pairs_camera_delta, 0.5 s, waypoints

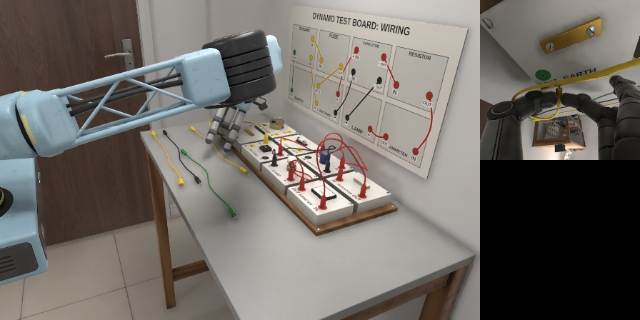R -67 -91 1182, -44 83 34, 3 39 -92, 4, tips 0 -16 159, 30 94 176, 0 11 161, -30 108 171. Camera 503, 0 -89 -46

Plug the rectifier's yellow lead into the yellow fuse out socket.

position x=+14 y=-15 z=-7 rotation rx=+0.0 ry=+0.2 rz=-0.2 grip=-4 thumb thumb_x=+0 thumb_y=+6 thumb_z=-3 index index_x=+0 index_y=+0 index_z=+0 middle middle_x=+0 middle_y=-9 middle_z=-5 ring ring_x=+0 ring_y=+0 ring_z=+0
